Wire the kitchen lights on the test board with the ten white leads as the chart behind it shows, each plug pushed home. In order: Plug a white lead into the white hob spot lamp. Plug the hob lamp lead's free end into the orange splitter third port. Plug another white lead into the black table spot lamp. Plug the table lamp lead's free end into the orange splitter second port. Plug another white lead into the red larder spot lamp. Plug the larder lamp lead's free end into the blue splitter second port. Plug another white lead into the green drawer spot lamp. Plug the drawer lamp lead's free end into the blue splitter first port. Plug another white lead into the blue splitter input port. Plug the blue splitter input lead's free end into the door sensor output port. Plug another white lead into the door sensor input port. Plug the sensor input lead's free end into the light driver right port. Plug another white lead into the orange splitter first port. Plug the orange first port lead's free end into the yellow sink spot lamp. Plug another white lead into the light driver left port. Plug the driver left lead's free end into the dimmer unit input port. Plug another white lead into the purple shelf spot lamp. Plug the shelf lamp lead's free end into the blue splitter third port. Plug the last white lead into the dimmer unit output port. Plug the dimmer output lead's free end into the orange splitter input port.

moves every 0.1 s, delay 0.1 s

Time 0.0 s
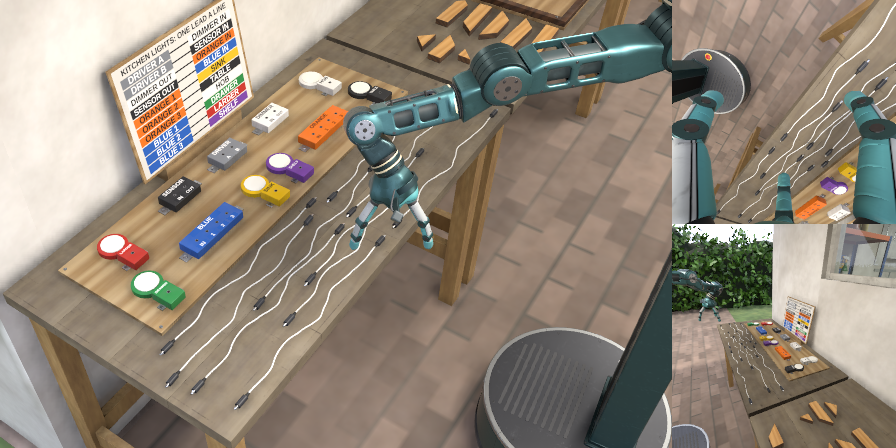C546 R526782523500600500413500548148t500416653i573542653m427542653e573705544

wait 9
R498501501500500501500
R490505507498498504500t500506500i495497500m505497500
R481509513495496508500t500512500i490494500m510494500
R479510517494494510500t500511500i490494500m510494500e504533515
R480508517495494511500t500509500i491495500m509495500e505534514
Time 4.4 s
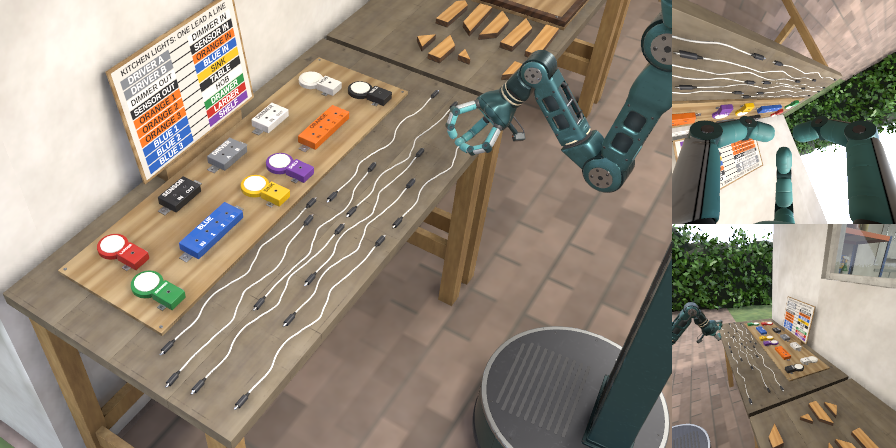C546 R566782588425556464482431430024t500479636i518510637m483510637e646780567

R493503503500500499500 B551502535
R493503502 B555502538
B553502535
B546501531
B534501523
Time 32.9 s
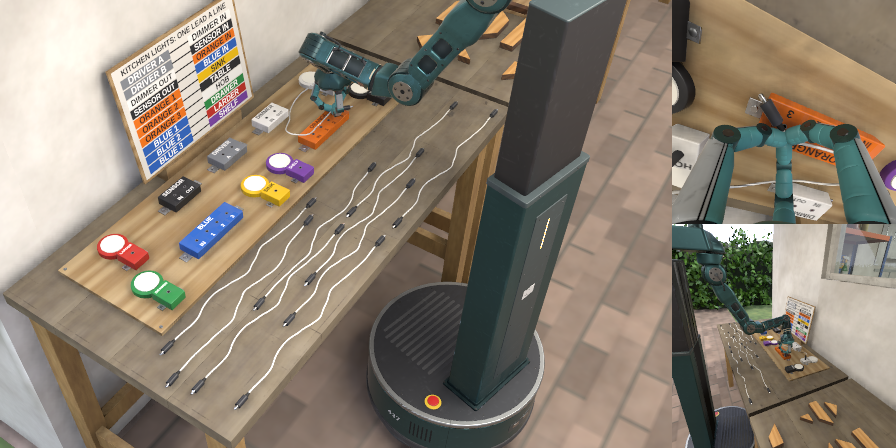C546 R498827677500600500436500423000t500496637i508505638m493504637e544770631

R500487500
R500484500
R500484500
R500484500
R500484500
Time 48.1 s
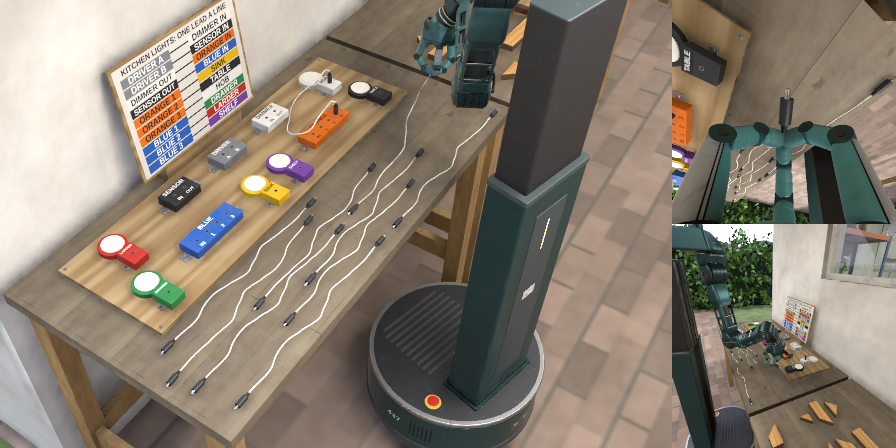C546 R560804688491595469585490447000t500493636i505503636m494503636e579776637

R446502497478495502500
R448507499477493501500
R458513502479493500500
R468517504481493499500
R479520505485495499500
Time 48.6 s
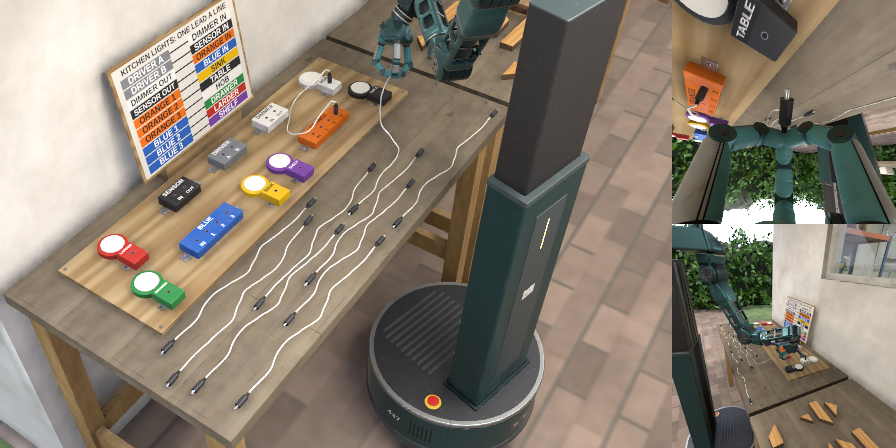C546 R537807687496577436589474464000t500493636i505503636m494503636e570770652

R488520505490496500500
R494516504494498501500
R497510503497500501500
R499505501499500500500
hold
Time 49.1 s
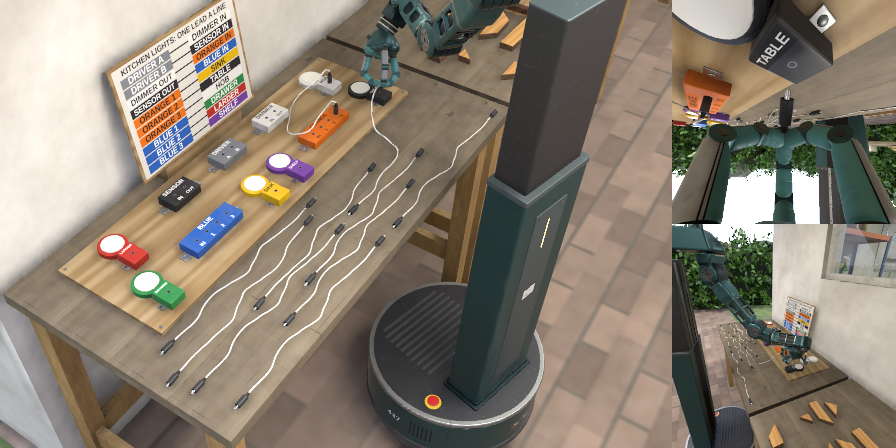C546 R531815688500565424591468473000t500493636i505503636m494503636e564761664

hold
hold
R501502504
R501504509
R500505511
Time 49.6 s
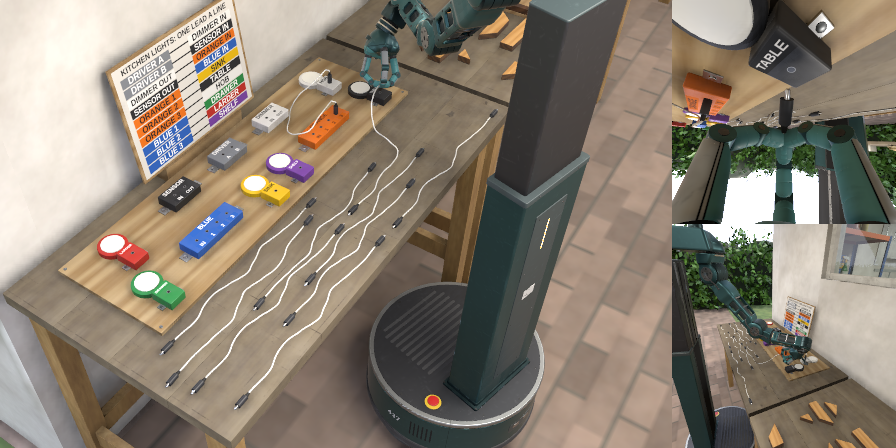C546 R532816689501565424591468473000t500493636i505503636m494503636e564760665

R500505510
R500504505
R500502500
R501503496
R501504494
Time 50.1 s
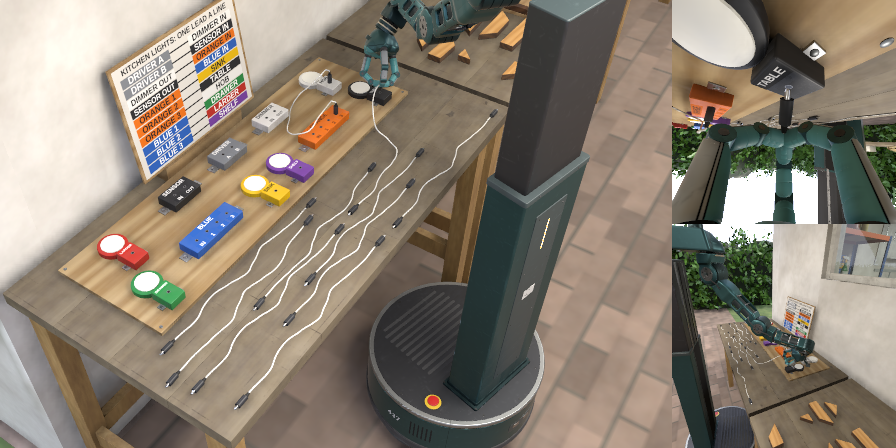C546 R532818692501566424591468473000t500493636i505503636m494503636e563755670

R500504494
R500504495
R500503498502500500500
R500502500505500500500
R500501502509500500500
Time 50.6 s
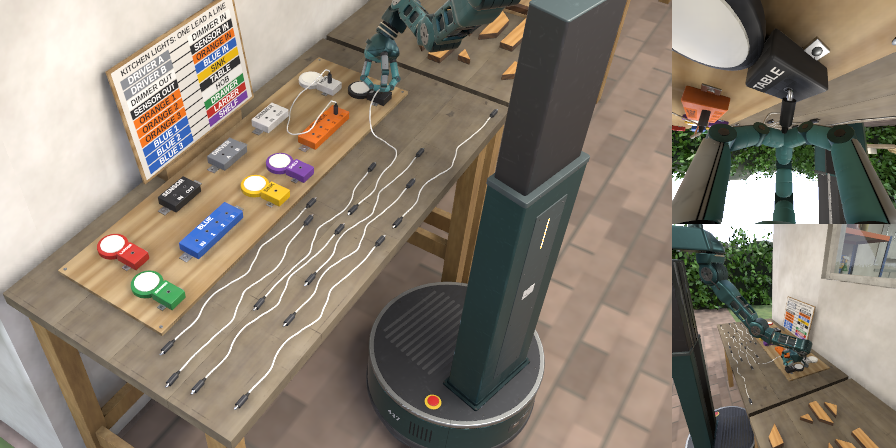C546 R532820690500567426591469472000t500493636i505503636m494503636e564758667

R500501503513500500500
R500500504516500500500
R500501505518500500500
R499501507518500500500
R500501507518500500500
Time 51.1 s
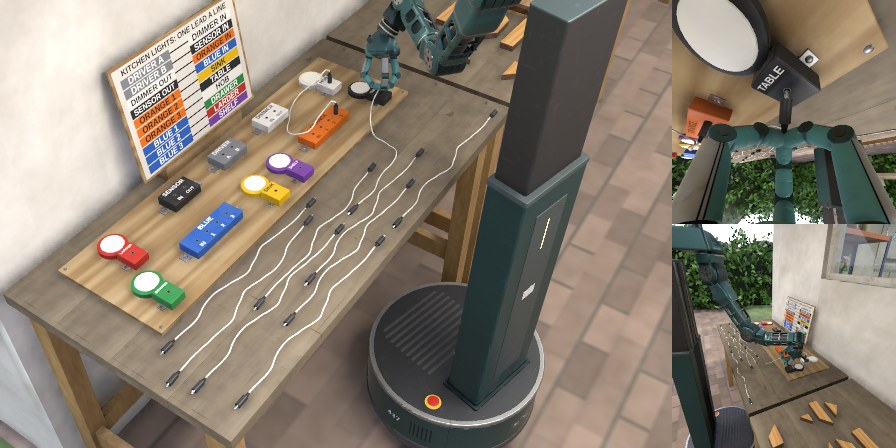C546 R532820692500585447591478465000t500493636i505503636m494503636e566768655

R500502508519500500500
R500503508519500500500
R500504508519500500500t500523478
R500506508519500500500
R500507508519500500500
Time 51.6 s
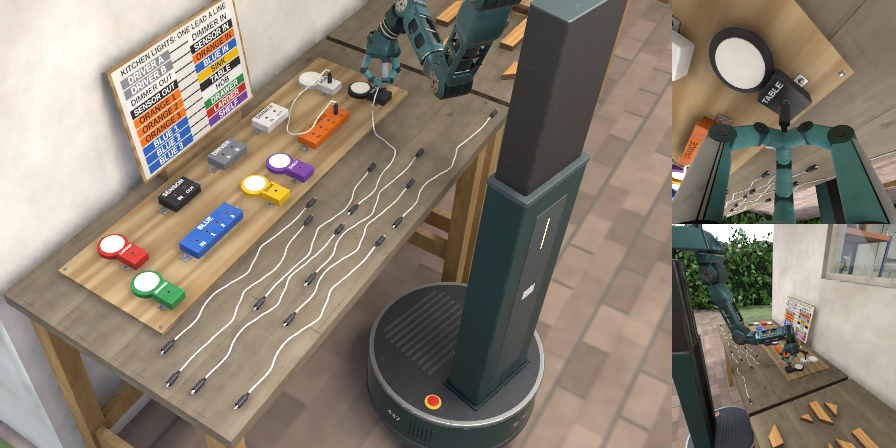C546 R532820696499598480591492459000t500493636i505503636m494503636e569774641

R500508507517500499500
R501508505510500499500
R501509502
R501509500500500500500
R501510499
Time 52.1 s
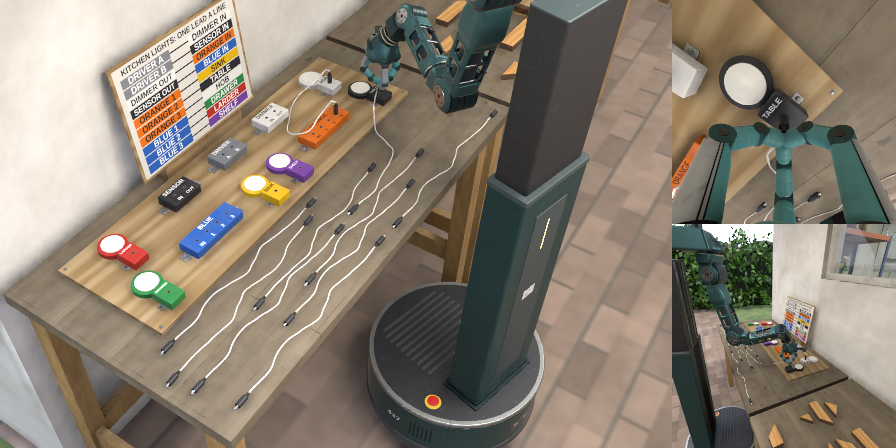C546 R532821700500600501591501459000t500493636i505503636m494503636e571778632

R501515499
R501520499
R501518499
hold
hold
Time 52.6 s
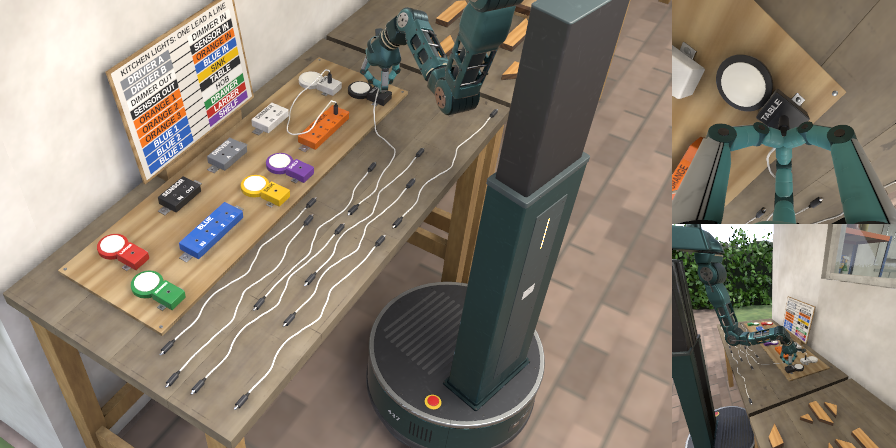C546 R532823699499600503591502459000t500493635i505503636m494503636e571778631

R500507500m529483464
R500500500t500518484i477487474m524486473
R500498501t500503494i493496490m508495490
Rt500489501i509505499m492505499
Rt500486502i513508501m488507501
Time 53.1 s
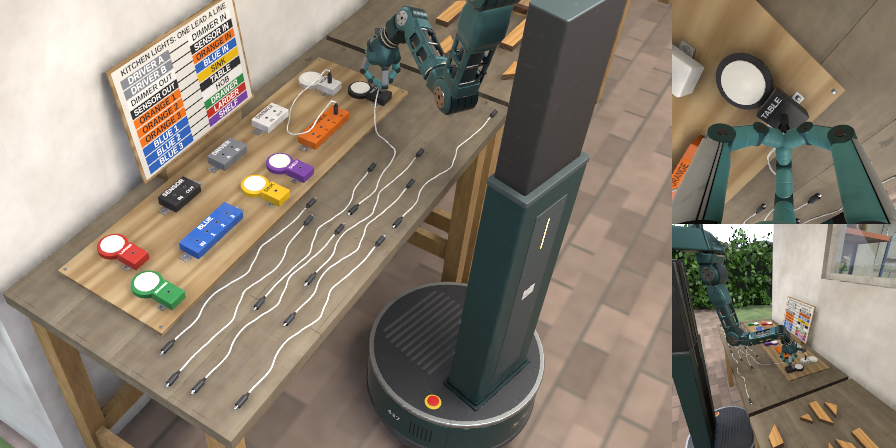C546 R532822699500600501591501459000t500491634i506504633m494504634e571778631

R500499501t500486503i515508503m486508502
R499489499t500488503i508505502m492505502
R497479493500498500500i502501501m497502501
R495478473500488499500t500500501
R494483453499477499500t500504500m501500500
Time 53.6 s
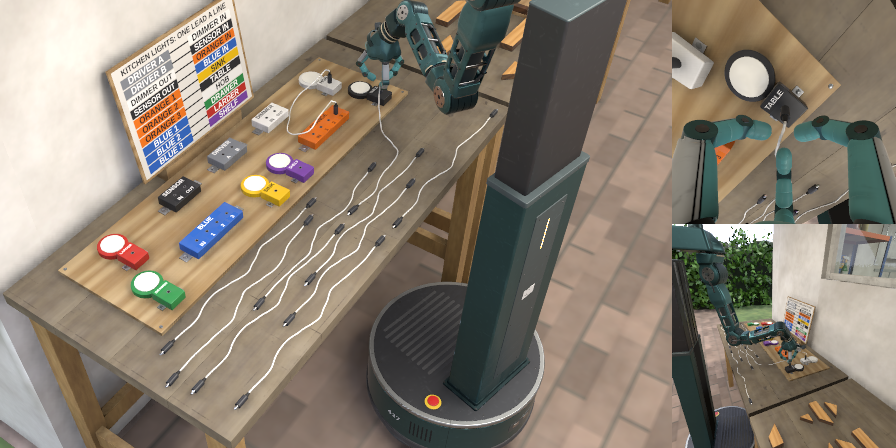C546 R531815694500600501594500466028t500475637i518510637m481511637e571778629

R493491444499471500500
R492497442500470500500t500502499
R492500441499470500500
R492501442499470500500
R491501442499470500500
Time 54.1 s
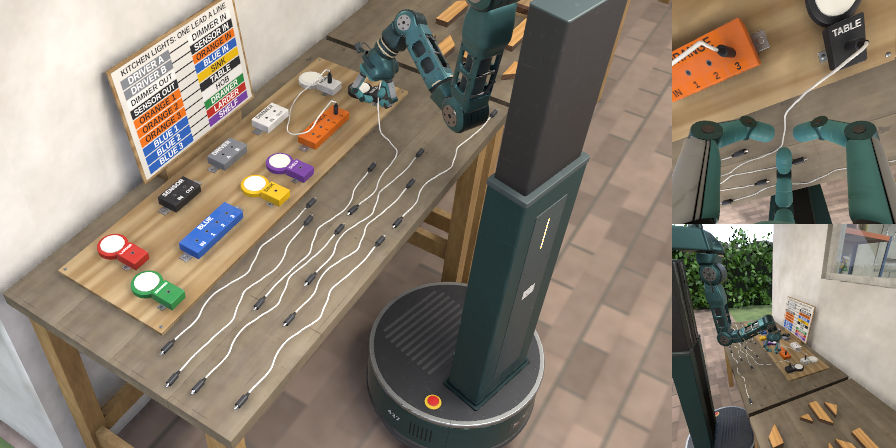C546 R527812666500600501599500514024t500479636i517510637m482510637e575780617

R491501441499470500500
R492501441499470500500
R492501441499470500500
R492501441499470500500
R492502441499470500500
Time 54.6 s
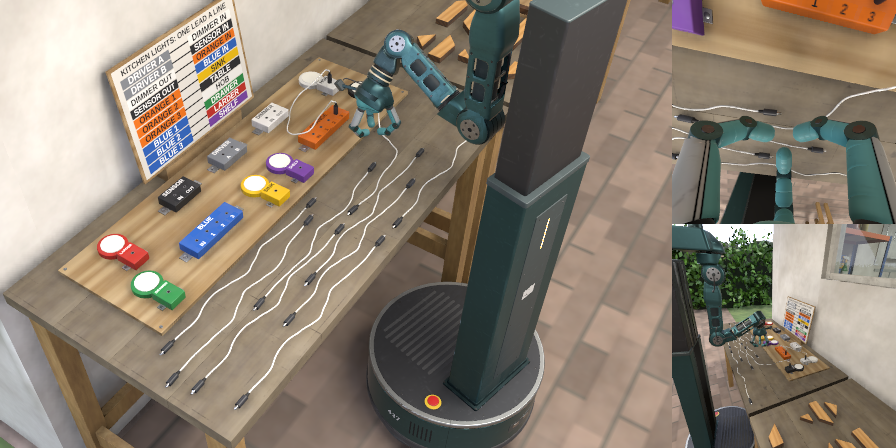C546 R522813634500600502576499565024t500479636i517510637m482510636e583780607

R491504442498470500500
R491508443498470500500
R492518449499471500500
R494525457499474500500
R496523471499481500500
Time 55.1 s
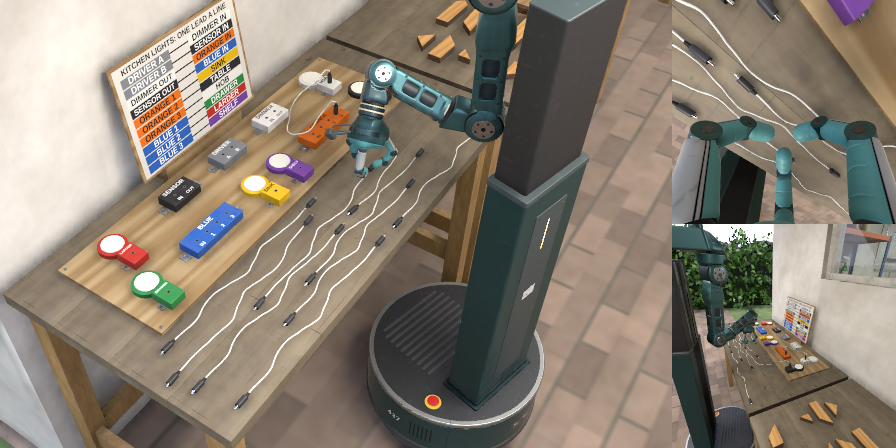C546 R518818605500600502531498595024t500479636i517510637m482510636e586780610

R498517485499488500500
R499510494
R499503498
R500500500499500500500
R500500500
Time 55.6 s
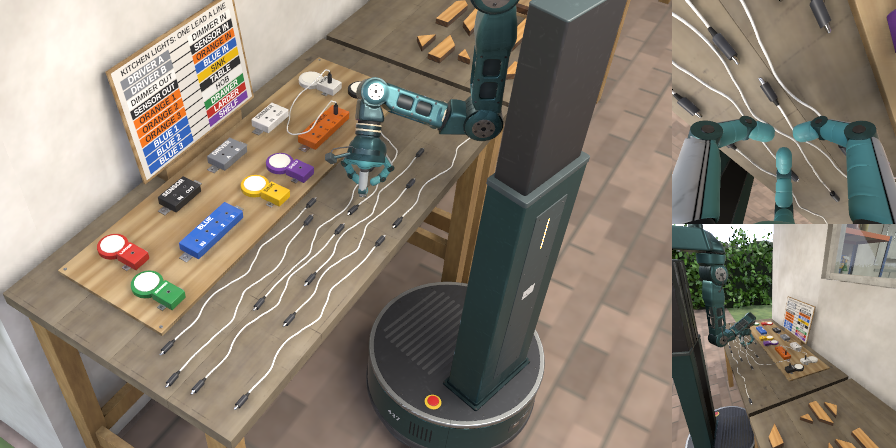C546 R518824598500600501516499599024t500479636i517510637m482510636e585780611

R499502499
R498510497500501500500
R497518495500502500500
R498525495500503500500
R498527495499503500500
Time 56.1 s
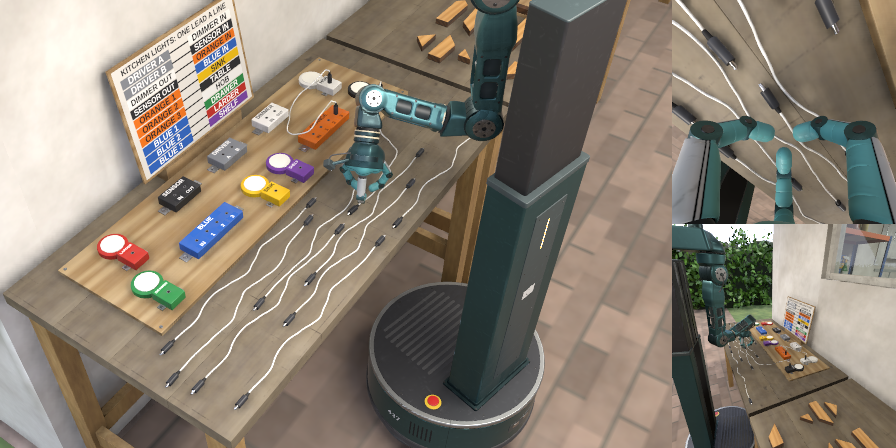C546 R517830597500600500518500598024t500479636i517510637m482510636e585780611

R499521497
R500512499
R500506500
hold
hold
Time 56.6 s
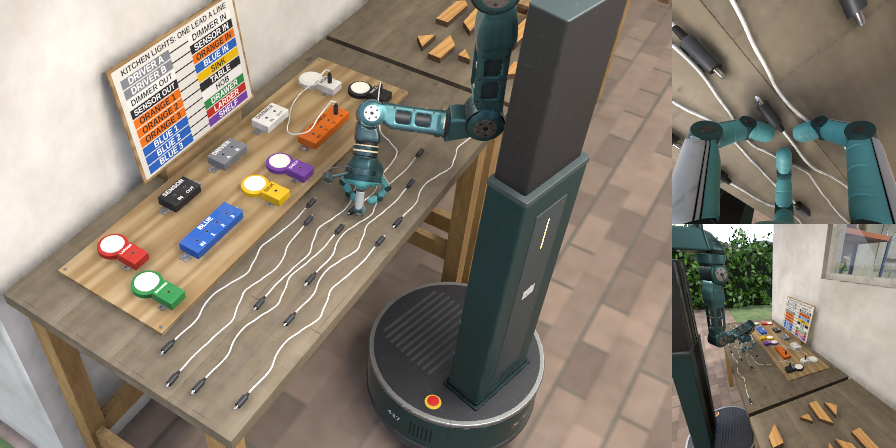C546 R516838596500600500520500598024t500479636i517510637m482510636e586780611

R500499500
Rt500502500i497499500m502499500
R500501500t500505500i496497500m504497500
hold
Rt500504500i495497500m504497500
Rt500504500i495497500m504497500
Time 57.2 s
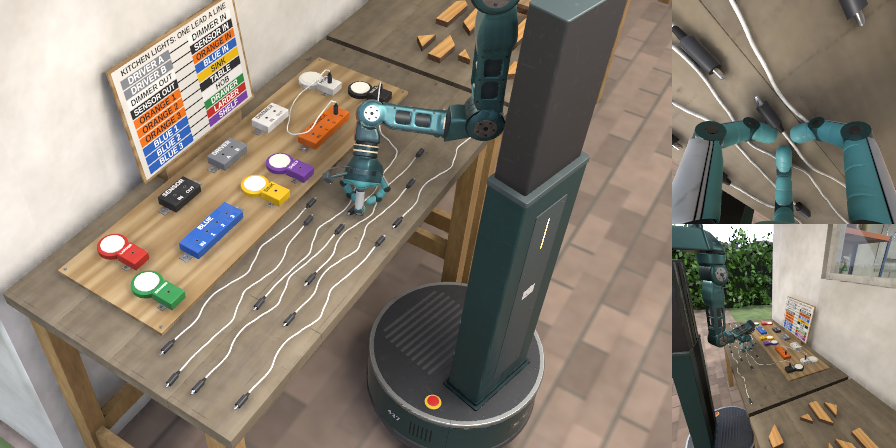C546 R516838596500600499520500598017t500483636i514508637m485509637e586780611

Rt500504500m504497500
Rt500504500i495497500m505497500
Rt500504500i495497500m505497500
Rt500505500i495497499m505497499
Rt500505500i494497499m506497499
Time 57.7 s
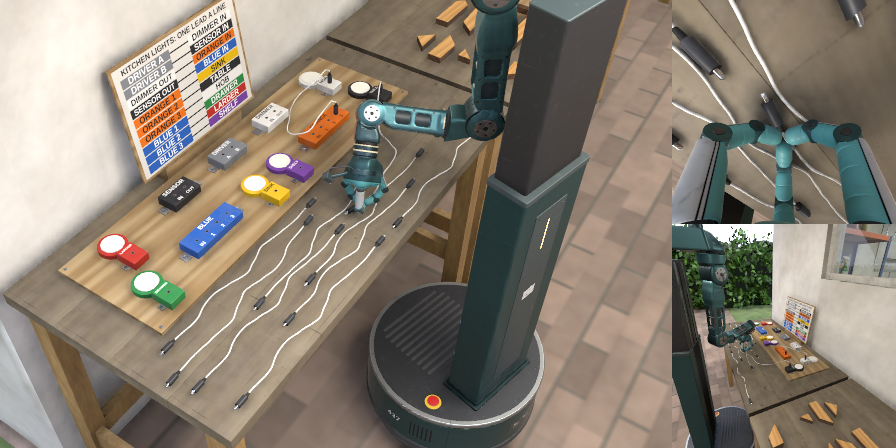C546 R516838596500600500520500598005t500489637i509505638m490506638e586780611

Rt500505499i498499498m502499498
Rt500501499i497498498m503498498
Rt500511492i485491487m515491487
R500498500t500519483i474485473m526485473
R500493500t500525475i469482460m531482460
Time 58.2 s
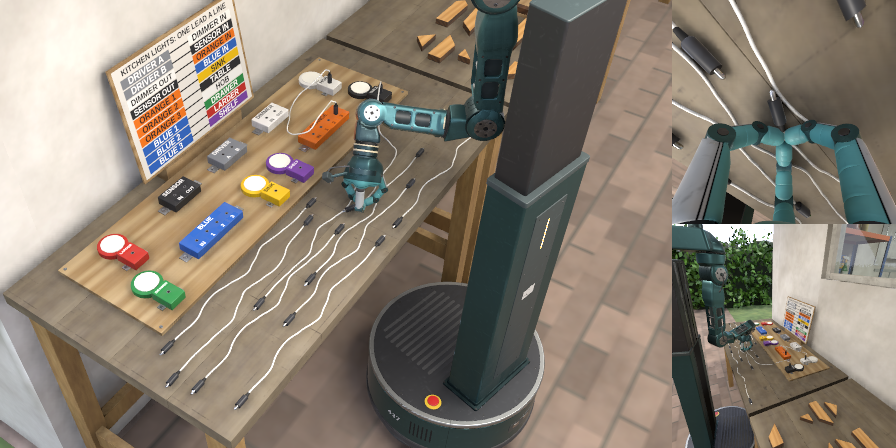C546 R516838596500600500520500598002t500491637i508504638m491505638e586780611

R500486501t500520481i473485468m527485468
R499482503t500517486i476486475m524486475
R498481505t500513489i480488481m520488481
R498484505t500510492i483490485m516491485
R499491503t500511492m517490485
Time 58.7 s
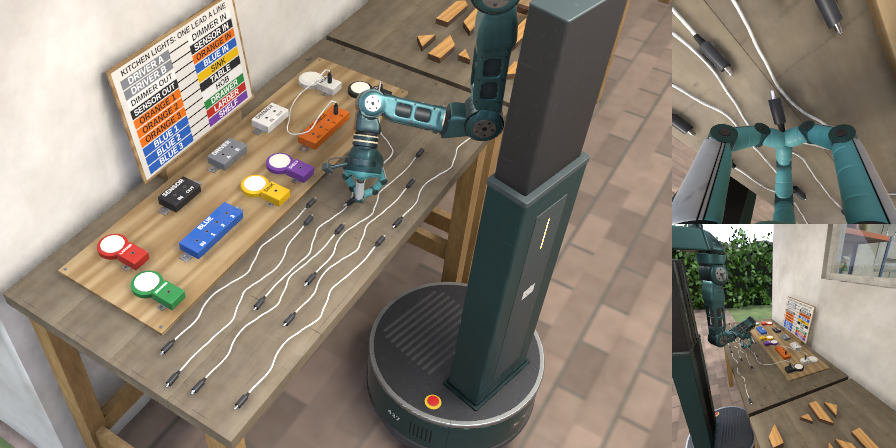C546 R516830597500600499520501598000t500494635i506504637m493504637e585780611

R500497501
hold
Rt500511491
hold
R500492502500501501500
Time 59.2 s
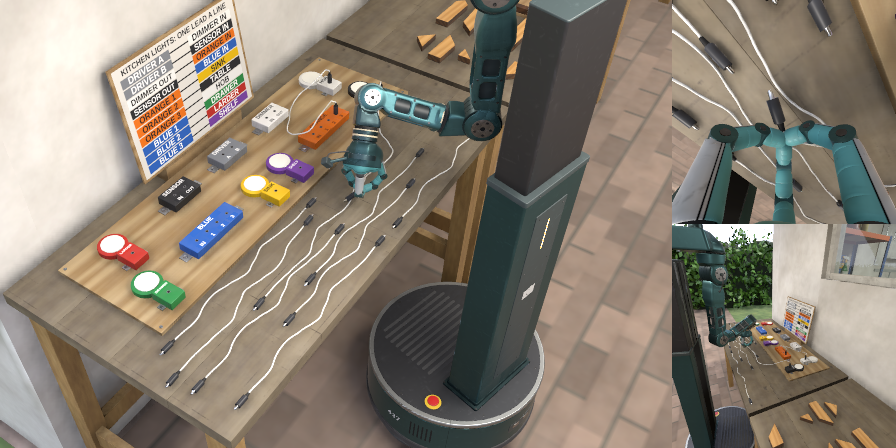C546 R516828598500600499520500598000t500494636i507504638m493504637e584780611

R499481505500502503500
R497471512500504505500
R494464521500505506500
R492467530500505506500t500512491i482489483m518490484
R490476536500505506500t500514488i479488478m521488479
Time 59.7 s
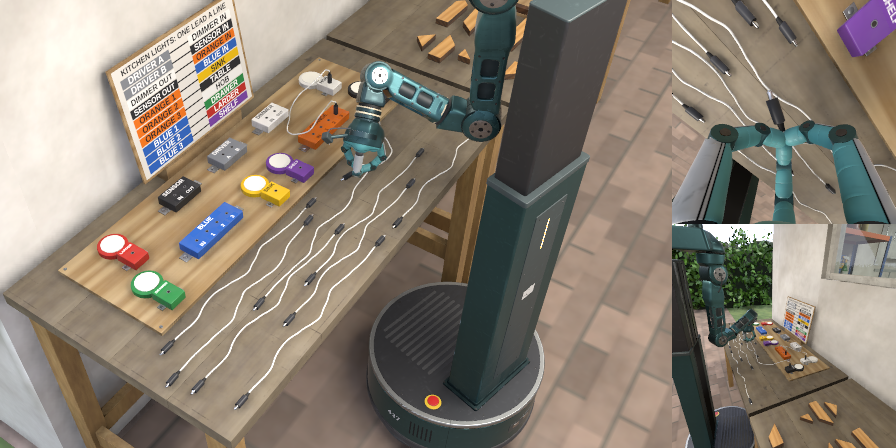C546 R514814605492600499526503597000t500494636i507504638m493504637e584780610

R491486532500504504500t500516485i476486474m524486475
R493493522500503503500t500518483i474485470m526485471
R497498511t500517485i475486473m524486474
Rt500514488i479488479m521488480
R500500500t500511492i482490484m517490485
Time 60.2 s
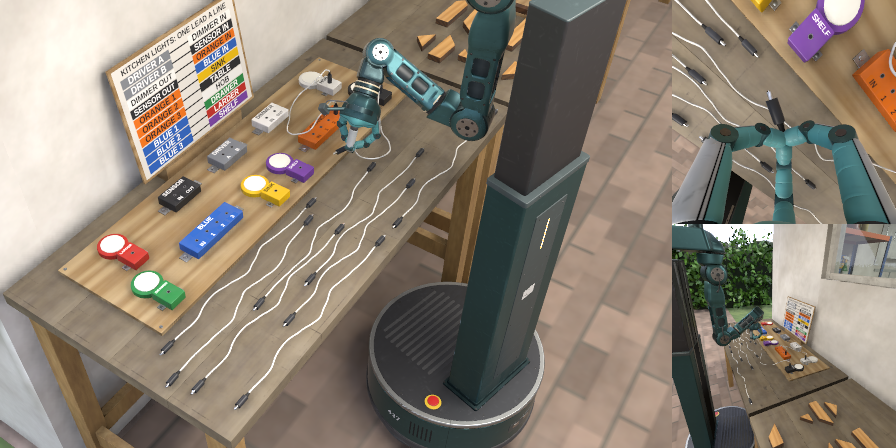C546 R510809617486599499531505595000t500494636i507504638m493504637e579781611

Rt500511491
hold
R500501500m518490484
Re503495499
Re505490498
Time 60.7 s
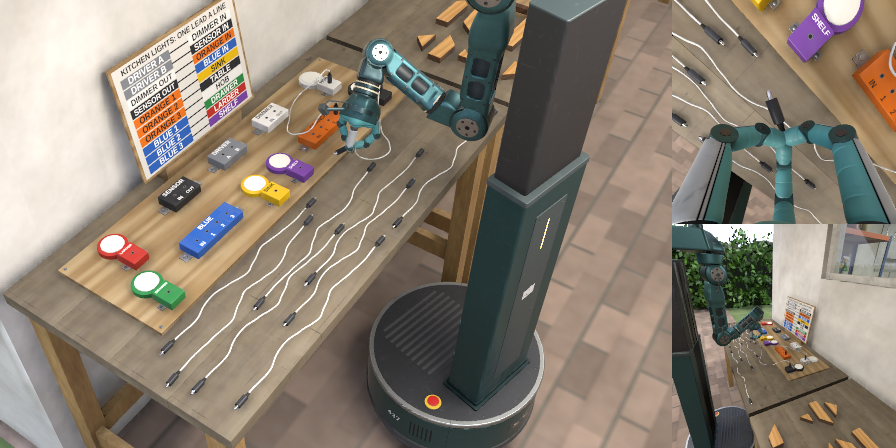C546 R510809617486599500531505595000t500494636i507504638m493504638e579781611

Re506485497
Re507484497
Re506483497
Re506484498
R500500500e504487498
